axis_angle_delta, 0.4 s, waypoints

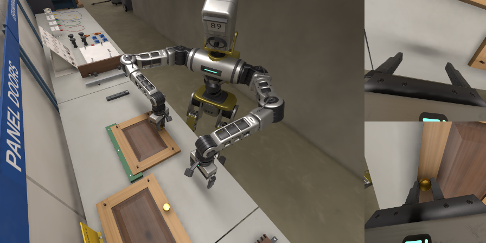R 382 -157 45, 0 0 -100, 100 -9 0, 28. L 565 180 113, 0 0 -100, -46 -89 0, 110. Base. Camera 915 279 825, -59 -33 -73, -50 87 1

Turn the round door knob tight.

right position: 0.0 0.0 0.1; rotation: -0.06 -0.73 0.68 0.1; gripper: 4.1
left position: 0.0 0.0 0.0; rotation: 0.00 -0.31 -0.95 0.5
base: 0.0 0.0 0.0
